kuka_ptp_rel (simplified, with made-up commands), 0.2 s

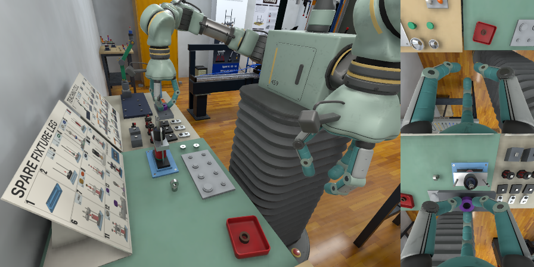R joints 111 27 -105 97 -103 99 -24, 504 -116 252, 0 1 -100, -52 -86 -1, 23, tips 0 -21 146, 16 10 146, -17 10 146. L joints 131 73 -112 127 -111 120 -48, 338 355 291, 0 0 -100, 49 -87 0, 29, tips 0 23 146, 20 -11 146, -20 -11 146. Torso joints 360. Base. Camera 630 490 505, -35 -79 -51, -92 38 4

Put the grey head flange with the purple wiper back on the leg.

R: PTP_REL {A1 -0.65, A2 0.74, A3 -0.35, A4 0.48, A5 -0.49, A6 -0.67, A7 0.06}
R: GRIP(8.5)
L: PTP_REL {A1 -0.02, A2 0.01, A3 -0.02, A4 -0.04, A5 -0.01, A6 -0.01, A7 -0.05}
L: GRIP(29.2)
